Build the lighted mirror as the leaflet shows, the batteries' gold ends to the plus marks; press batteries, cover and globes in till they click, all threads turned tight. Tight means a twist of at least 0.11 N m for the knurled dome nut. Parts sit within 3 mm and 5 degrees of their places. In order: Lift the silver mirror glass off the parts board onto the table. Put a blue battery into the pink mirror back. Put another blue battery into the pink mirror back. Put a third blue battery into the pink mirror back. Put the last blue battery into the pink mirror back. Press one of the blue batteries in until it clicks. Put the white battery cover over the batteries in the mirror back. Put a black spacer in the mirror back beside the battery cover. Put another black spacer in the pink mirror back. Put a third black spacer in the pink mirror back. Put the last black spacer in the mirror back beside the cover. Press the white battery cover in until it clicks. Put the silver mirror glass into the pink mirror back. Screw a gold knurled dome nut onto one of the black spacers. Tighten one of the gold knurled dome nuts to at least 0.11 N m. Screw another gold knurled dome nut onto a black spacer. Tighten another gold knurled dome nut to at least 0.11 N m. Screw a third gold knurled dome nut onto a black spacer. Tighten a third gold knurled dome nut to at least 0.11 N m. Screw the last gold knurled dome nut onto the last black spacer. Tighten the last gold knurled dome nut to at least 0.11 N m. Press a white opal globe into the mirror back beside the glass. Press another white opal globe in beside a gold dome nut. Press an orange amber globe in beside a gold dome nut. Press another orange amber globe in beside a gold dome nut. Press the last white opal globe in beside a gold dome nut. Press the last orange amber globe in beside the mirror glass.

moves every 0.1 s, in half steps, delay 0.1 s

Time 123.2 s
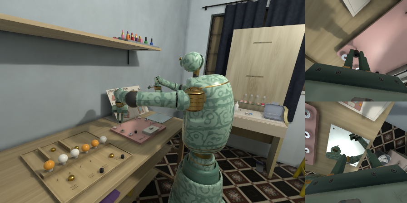C516 R514592584500600501500499600061e577559612 L442610502499600500600501505017e475547437

L500514500e501500504
L500512500e499500504
L498508500
L500506498
L499502496
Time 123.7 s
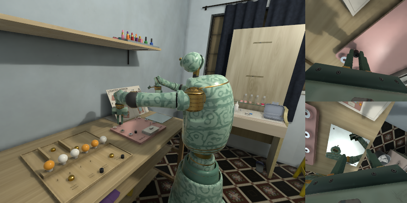C516 R515592584500600501500499600061e577559612 L441614502499600500600501505017e475549438

L501502496
L503502497
L504502499498500500500
L502504502
L500504502
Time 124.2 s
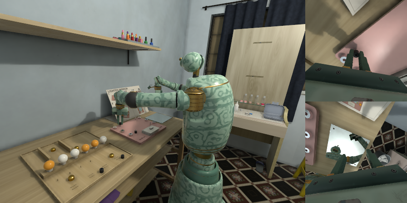C516 R514591584500600501500499600061e577559612 L442614502499600500600501505017e475549437

L498506502
hold
L502502500
L502504498
L500510498
